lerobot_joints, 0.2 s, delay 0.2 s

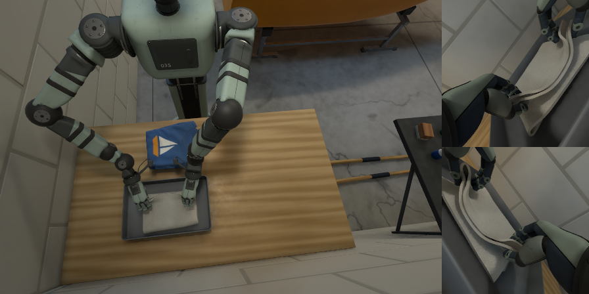R joints 68 48 56 97 -23 33 -93, 530 -190 47, 33 10 -94, 90 26 35, 17, tips 13 25 104, 18 54 105, 4 54 105, -10 53 102. L joints 91 -12 25 86 17 52 -9, 531 -27 46, 32 -11 -94, -91 25 -34, 17, tips 12 -24 105, 18 -54 105, 4 -54 105, -10 -54 102. Torso joints 841. Base. Camera 656 74 982, -35 7 -94, 10 99 3
{"right_j1.pos": 68.2, "right_j2.pos": 48.4, "right_j3.pos": 55.7, "right_j4.pos": 96.9, "right_j5.pos": -23.1, "right_j6.pos": 33.3, "right_j7.pos": -92.9, "right_grip.pos": 21, "right_thumb_x.pos": 12.7, "right_thumb_y.pos": 24.8, "right_thumb_z.pos": 104.0, "right_index_x.pos": 18.0, "right_index_y.pos": 54.5, "right_index_z.pos": 105.0, "right_middle_x.pos": 3.6, "right_middle_y.pos": 54.4, "right_middle_z.pos": 105.0, "right_ring_x.pos": -10.2, "right_ring_y.pos": 52.8, "right_ring_z.pos": 101.9, "left_j1.pos": 90.6, "left_j2.pos": -12.0, "left_j3.pos": 24.9, "left_j4.pos": 85.7, "left_j5.pos": 16.6, "left_j6.pos": 52.0, "left_j7.pos": -8.6, "left_grip.pos": 22, "left_thumb_x.pos": 12.5, "left_thumb_y.pos": -23.9, "left_thumb_z.pos": 104.6, "left_index_x.pos": 17.6, "left_index_y.pos": -53.9, "left_index_z.pos": 105.2, "left_middle_x.pos": 3.7, "left_middle_y.pos": -53.9, "left_middle_z.pos": 105.2, "left_ring_x.pos": -10.3, "left_ring_y.pos": -54.3, "left_ring_z.pos": 102.5, "t1.pos": 841.2, "forward.pos": 0.0, "left.pos": 0.0, "turn_left.pos": 0.0}

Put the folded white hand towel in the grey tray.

{"right_j1.pos": 69.1, "right_j2.pos": 49.2, "right_j3.pos": 55.4, "right_j4.pos": 99.0, "right_j5.pos": -21.3, "right_j6.pos": 34.6, "right_j7.pos": -92.6, "right_grip.pos": 33, "right_thumb_x.pos": 12.5, "right_thumb_y.pos": 19.4, "right_thumb_z.pos": 104.2, "right_index_x.pos": 18.0, "right_index_y.pos": 58.5, "right_index_z.pos": 105.0, "right_middle_x.pos": 3.4, "right_middle_y.pos": 59.7, "right_middle_z.pos": 105.1, "right_ring_x.pos": -10.5, "right_ring_y.pos": 59.5, "right_ring_z.pos": 102.2, "left_j1.pos": 91.0, "left_j2.pos": -11.8, "left_j3.pos": 26.4, "left_j4.pos": 87.3, "left_j5.pos": 19.1, "left_j6.pos": 52.1, "left_j7.pos": -8.1, "left_grip.pos": 32, "left_thumb_x.pos": 12.6, "left_thumb_y.pos": -20.5, "left_thumb_z.pos": 104.5, "left_index_x.pos": 17.5, "left_index_y.pos": -58.5, "left_index_z.pos": 105.3, "left_middle_x.pos": 3.7, "left_middle_y.pos": -58.5, "left_middle_z.pos": 105.3, "left_ring_x.pos": -10.4, "left_ring_y.pos": -59.1, "left_ring_z.pos": 102.5, "t1.pos": 841.1, "forward.pos": 0.0, "left.pos": 0.0, "turn_left.pos": 0.0}
